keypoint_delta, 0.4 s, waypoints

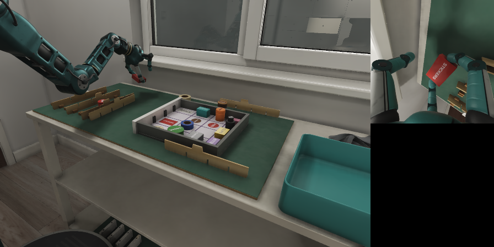R -216 289 1166, 19 86 46, -73 44 -52, 76, tips 0 -50 152, 38 22 153, -38 22 153. Base. Camera 407, 0 43 90, 100 -1 0

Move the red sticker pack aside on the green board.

R500501500489507492511494508i493496499m507496499 B500500500
